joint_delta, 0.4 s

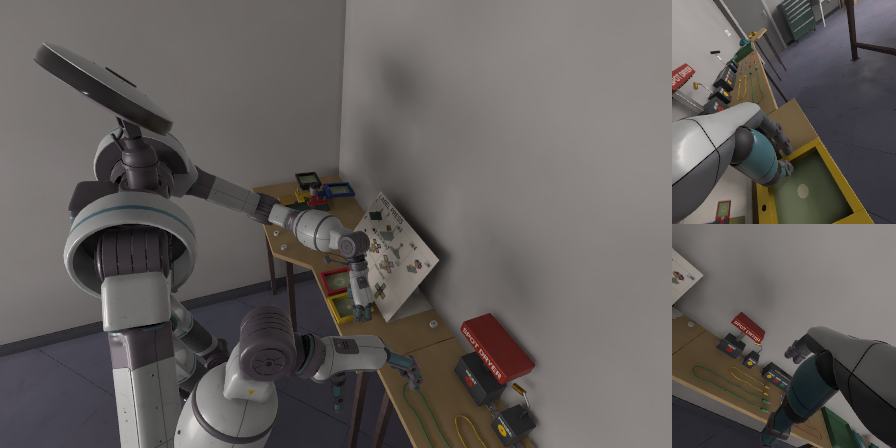R joints 1 43 55 141 50 -97 3, 396 -574 386, 27 -26 -93, 95 -11 30, 119, tips 21 -14 152, 30 130 154, 6 130 155. L joints 55 16 -63 93 65 -68 -30, 570 -171 30, 0 1 -100, -1 100 1, 6, tips 21 -45 153, 34 -71 155, 8 -71 154. Torso joints 555. Base. Camera 200 -827 1019, 30 72 -62, 93 -36 3

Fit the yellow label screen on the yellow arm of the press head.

Rt500500500i500500500m500500500 L511501506515505485514494t504471487i497515494m499515493 B500500500
